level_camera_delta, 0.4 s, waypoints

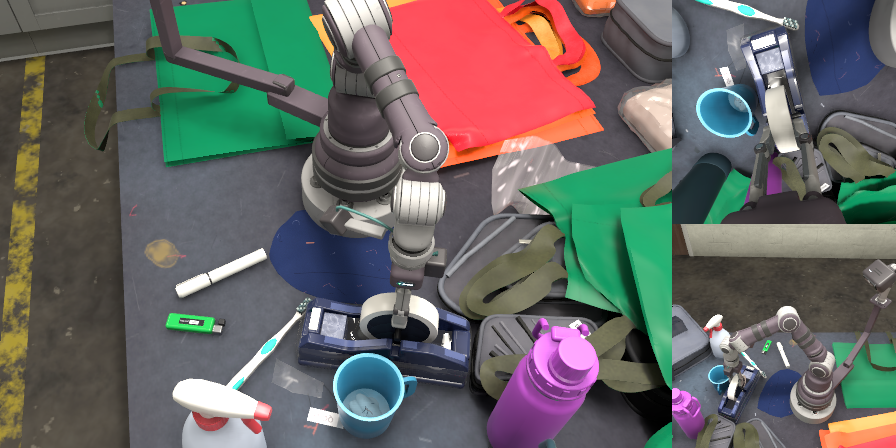R 77 644 368, 0 100 0, 15 0 99, 23. Camera 777, 0 80 60, 100 0 0

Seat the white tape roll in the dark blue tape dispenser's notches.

R500510500500500500477
